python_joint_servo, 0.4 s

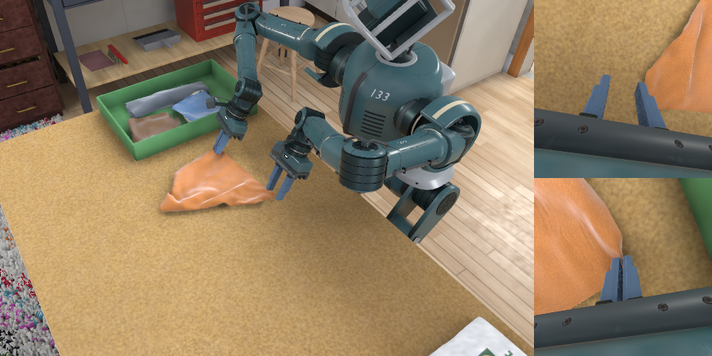R joints 95 74 -112 136 -131 70 79, 404 -281 25, 49 -6 -87, -11 -99 1, 3. L joints 106 11 -106 123 -110 83 118, 373 2 73, 48 3 -88, 5 -100 -1, 34. Torso joints 278. Base. Camera 871 787 999, -37 -62 -69, -86 51 1
right.servo_j([1.659, 1.287, -1.950, 2.381, -2.292, 1.217, 1.376])
right.gripper.move(0.003)
left.servo_j([1.856, 0.192, -1.859, 2.154, -1.915, 1.452, 2.060])
left.gripper.move(0.034)
torso.move(0.278)
base.move(0.000, 0.000, 0.000)

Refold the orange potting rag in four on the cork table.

right.gripper.move(0.004)
left.servo_j([1.805, 0.034, -1.862, 2.074, -1.952, 1.484, 2.149])
